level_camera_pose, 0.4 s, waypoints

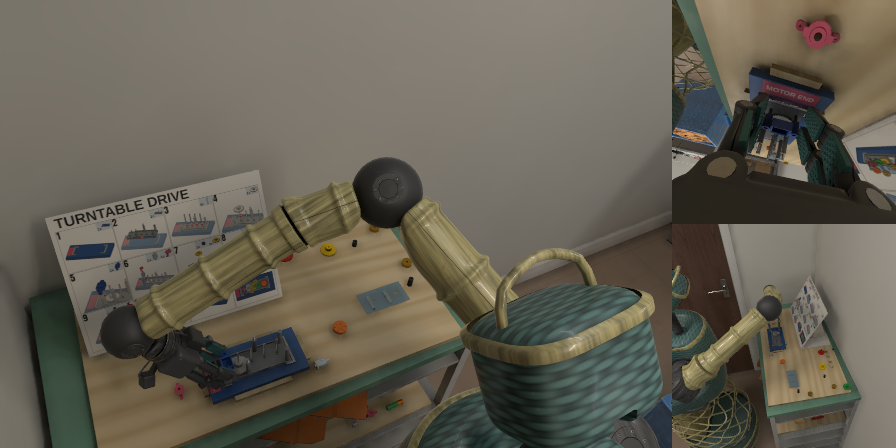R -156 991 567, 53 82 23, -41 1 91, 48. Camera 1059, 6 71 70, 100 -8 0
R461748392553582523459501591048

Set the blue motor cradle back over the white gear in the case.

R461750392553581524459500591043
